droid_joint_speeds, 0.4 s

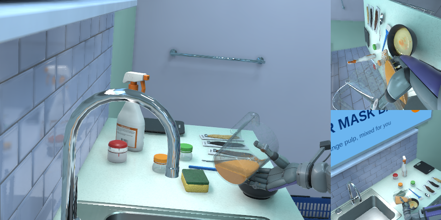R joints -75 73 18 98 81 71, 404 429 1048, 92 19 34, 39 -52 -76, 93, tips 15 -13 121, 20 114 113, 4 106 122, -13 103 120, -28 100 99. Torso joints 703. Camera 158 1519 1436, 40 -88 -25, -90 -44 9

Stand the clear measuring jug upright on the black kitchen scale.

[0.01, 0.00, -0.007, -0.02, -0.03, 0.13, 0.00, 0.000, 0.000, 0.000, 0.000, 0.000, 0.000, 0.000, 0.000, 0.000, 0.000, 0.000, 0.000, 0.000, 0.000, 0.000, 0.000]
